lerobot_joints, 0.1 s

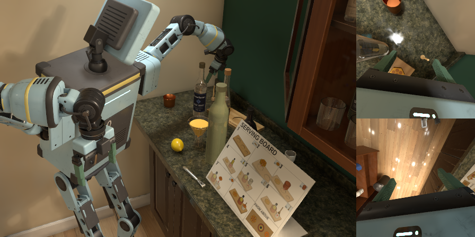R joints 3 132 27 111 132 -85 34, 366 -338 1242, 0 0 -100, 0 100 0, 110. L joints 4 125 -58 71 140 -68 -44, 122 782 1053, -37 1 -93, -11 99 5, 95. Torso joints 490. Base. Camera 979 -876 1891, -46 72 -52, 83 55 2
{"right_j1.pos": 3.3, "right_j2.pos": 131.8, "right_j3.pos": 27.3, "right_j4.pos": 111.3, "right_j5.pos": 132.2, "right_j6.pos": -85.2, "right_j7.pos": 33.8, "right_grip.pos": 100, "left_j1.pos": 3.5, "left_j2.pos": 124.7, "left_j3.pos": -57.6, "left_j4.pos": 71.2, "left_j5.pos": 139.8, "left_j6.pos": -68.2, "left_j7.pos": -43.5, "left_grip.pos": 86, "t1.pos": 489.7, "forward.pos": 0.0, "left.pos": 0.0, "turn_left.pos": 0.0}

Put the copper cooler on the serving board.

{"right_j1.pos": 3.1, "right_j2.pos": 131.8, "right_j3.pos": 27.2, "right_j4.pos": 111.3, "right_j5.pos": 132.2, "right_j6.pos": -85.1, "right_j7.pos": 33.8, "right_grip.pos": 100, "left_j1.pos": 11.2, "left_j2.pos": 126.8, "left_j3.pos": -67.9, "left_j4.pos": 77.3, "left_j5.pos": 139.5, "left_j6.pos": -63.6, "left_j7.pos": -38.2, "left_grip.pos": 89, "t1.pos": 490.3, "forward.pos": 0.0, "left.pos": -0.1, "turn_left.pos": 0.0}
